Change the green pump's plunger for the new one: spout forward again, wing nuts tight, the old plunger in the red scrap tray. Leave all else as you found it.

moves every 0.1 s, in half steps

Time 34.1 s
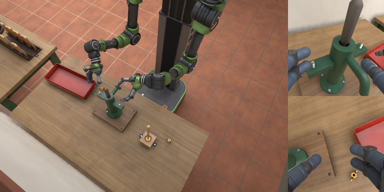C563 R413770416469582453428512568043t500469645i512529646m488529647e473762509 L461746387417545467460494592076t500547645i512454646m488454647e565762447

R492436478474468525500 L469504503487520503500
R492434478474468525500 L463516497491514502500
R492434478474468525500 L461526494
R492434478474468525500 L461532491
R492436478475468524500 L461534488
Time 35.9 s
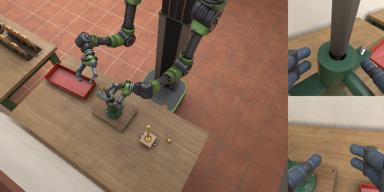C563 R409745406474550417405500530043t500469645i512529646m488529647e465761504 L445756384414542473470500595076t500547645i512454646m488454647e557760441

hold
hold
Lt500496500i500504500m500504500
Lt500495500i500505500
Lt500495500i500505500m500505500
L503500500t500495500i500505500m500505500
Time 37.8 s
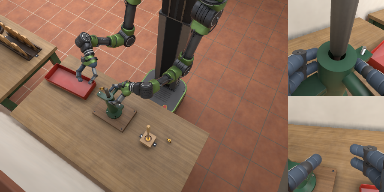C563 R409745406474550417405500530043t500469645i512529646m488529647e465761504 L445757384414542472470501595049t500533645i512468646m488467647e557760441

hold
L503492500
L503486500
L503476500
L504466502
L503458503
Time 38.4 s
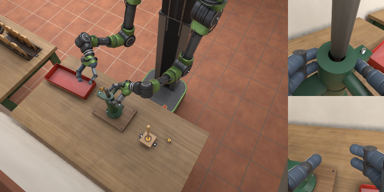C563 R409745406474550417405500530043t500469645i512529646m488529647e465761504 L446755384414543472469501595049t500534645i512468646m488467647e557760440

L501456502
L501456502
L501462502
L503472500
hold
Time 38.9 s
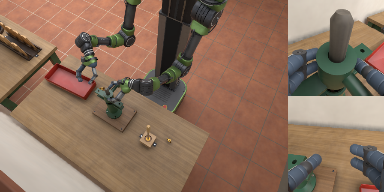C563 R409745406474550417405500530043t500469645i512529646m488529647e465761504 L446748384414543472469501595049t500533645i512468646m488467647e555759439

hold
L503494503
hold
L503494503
L501484504503500495500
L501472504507500489500
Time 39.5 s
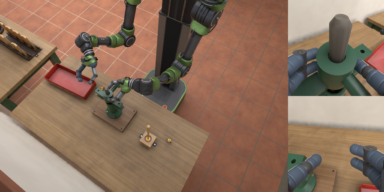C563 R409745406474550417405500530043t500469645i512529646m488529647e465761504 L445747384414543472470501595049t500533644i512468646m488467647e554759438

L500452503507500486500
L501438504505498488500
L503418503
L504408505
R510498502498500501500 L505404503
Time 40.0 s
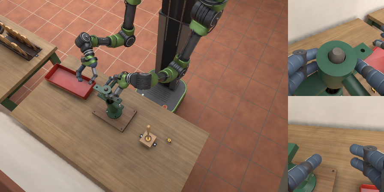C563 R409745406474550417405500530043t500469645i512529646m488529647e465761504 L445734384418550473469500595049t500533644i512468646m488467647e547755432

R514496501496500501500 L504404502
R523496499493498501500 L504406502
R529496497491498502500 L507412499500500500500
R537496494490498503500 L515432487500498500500
R544496494485498505500 L528454471500494500500
